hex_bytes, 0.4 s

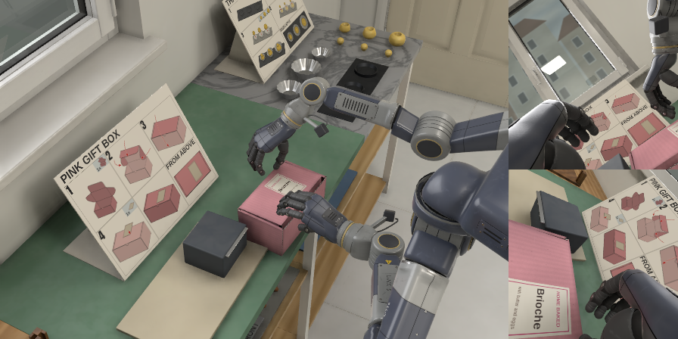R 39 1103 1236, -5 100 2, -92 -4 -39, 27, tips 13 26 124, 21 68 125, 4 68 125, -13 68 121, -27 71 109. L 93 1037 1004, -61 64 47, 51 77 -38, 51, tips 15 -14 124, 21 -80 125, 4 -80 125, -13 -80 121, -28 -82 109. Camera 1212, 0 67 74, 100 0 0

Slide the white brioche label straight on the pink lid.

7EA83D61A8068077FDBEA80E8017FF8008008008008008008008008008008008009D09388D57CC7A37C7CA48017338018018DB8027FF8D48038018DB80180A8D7802
